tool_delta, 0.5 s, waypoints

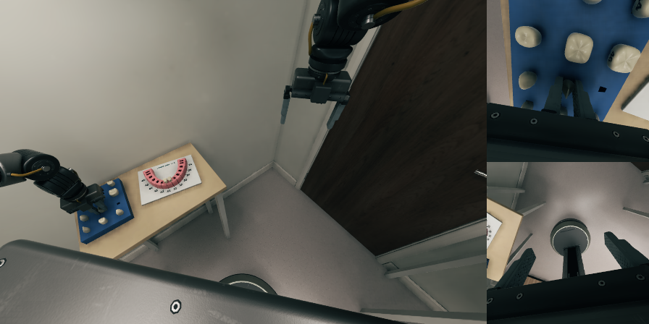R 166 279 371, 0 100 0, 98 0 -18, 110. L -574 655 292, 0 100 -1, 81 0 59, 17. Base. Camera 701, 0 77 64, 100 0 0

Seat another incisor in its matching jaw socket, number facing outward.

R500500500 L494508450500500500497 B500500500
